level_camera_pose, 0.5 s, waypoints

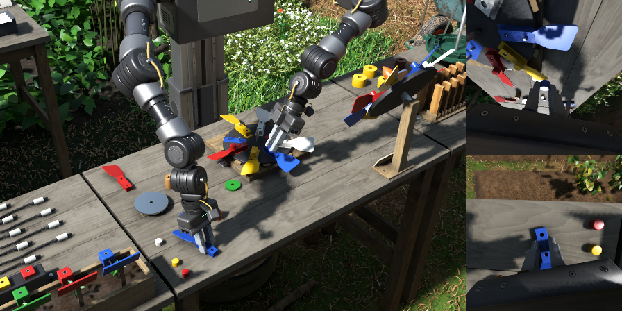R -72 1102 1090, 20 97 -17, -64 0 -77, 19. L 117 995 1403, -45 87 -23, 43 -1 -90, 18. Base. Camera 1119, 0 59 81, 100 0 0
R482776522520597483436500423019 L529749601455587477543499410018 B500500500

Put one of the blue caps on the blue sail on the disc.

R482775522519597483436500423000 L534756617450587496509500400000 B500500499
